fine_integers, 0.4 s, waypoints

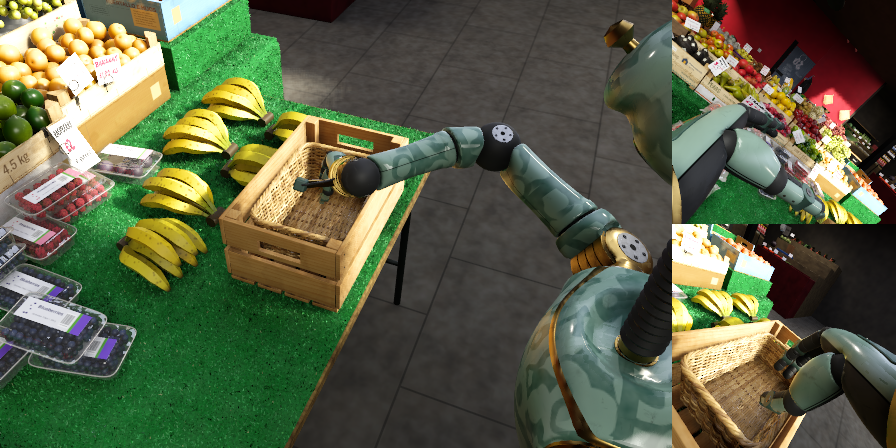R 535 -261 253, 37 -13 -92, 31 -92 25, 28, tips 13 19 105, 18 59 106, 3 59 105. L 364 317 430, 47 -88 2, -88 -47 -3, 81, tips 13 10 103, 18 -89 104, 3 -89 105. Camera 209 458 887, 29 -68 -67, -92 -39 0
53543,-26105,25309,28475,5250,5191,2780,1280,1891,10479,1785,5921,10559,308,5940,10483,36434,31746,43049,15335,-9572,15881,8060,1268,1027,10333,1784,-8897,10428,342,-8946,10526

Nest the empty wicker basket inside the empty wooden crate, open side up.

done
